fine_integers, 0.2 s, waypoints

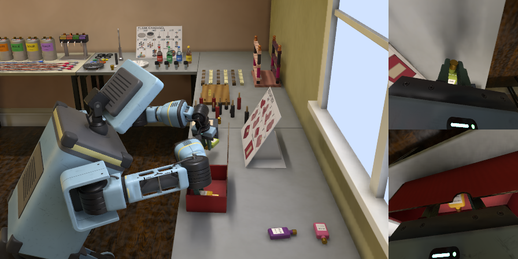R 523 -27 25, 21 -22 -95, 51 86 -8, 60. L 683 269 72, 23 19 -96, -63 78 0, 18. Base. Camera -31 -1423 1010, 33 85 -42, 93 -37 -2
52307,-2724,2466,7354,27694,-2282,6010,68292,26856,7175,-9483,26933,1444,1769,0,0,0

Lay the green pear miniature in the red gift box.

52322,-2668,5009,7350,27679,-2394,6009,65794,27325,10311,-7354,27536,1114,18,72,35,6
